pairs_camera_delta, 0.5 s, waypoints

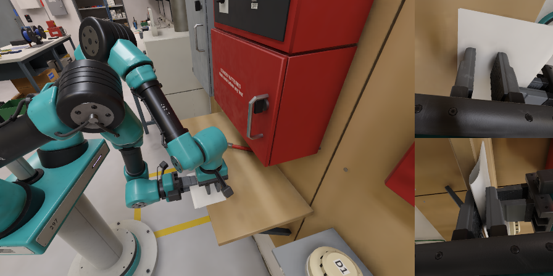R -50 160 676, 96 -16 21, -1 -81 -59, 9. L 17 166 638, 7 79 61, -96 21 -17, 22. Camera 532, -7 -79 -61

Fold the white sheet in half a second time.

R: position x=+0 y=-2 z=-1 rotation rx=+3.9 ry=-0.4 rz=+0.2 grip=-9 | L: position x=+0 y=+2 z=+1 rotation rx=+0.0 ry=-0.1 rz=-0.1
